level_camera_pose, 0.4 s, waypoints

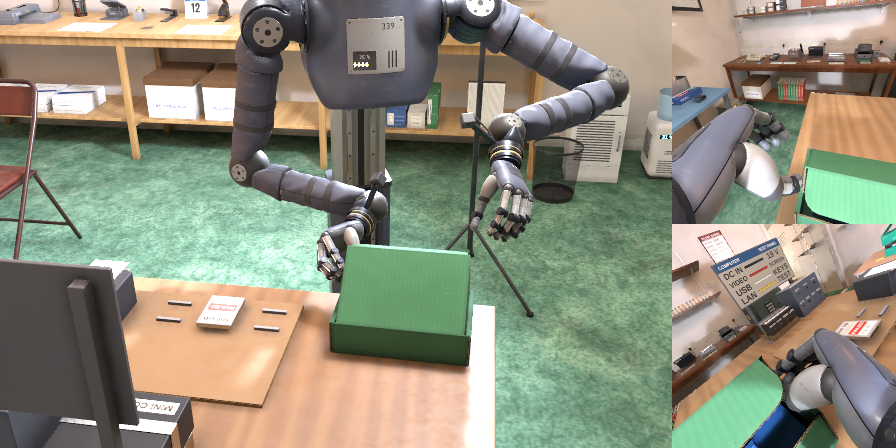R 2 724 1246, 19 32 -93, -95 -18 -25, 1, tips 17 38 124, 23 55 127, 4 53 124, -12 57 121, -28 50 110. L 260 626 1222, -47 79 -40, -36 24 90, 48, tips 15 -15 124, 21 -79 126, 4 -78 125, -12 -79 122, -28 -81 109. Camera 836, -1 45 89, 100 2 0
R501681562519532407405482475001t500500500i500500500m500500500r500500500l500500500 L565657556453579460464524590048t500500500i500500500m500500500r500500500l500500500

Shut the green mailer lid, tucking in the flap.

R501682562520533408405482473000t499512496i497483493m500500499r500499500 L550656555472595487493512599048i501500500
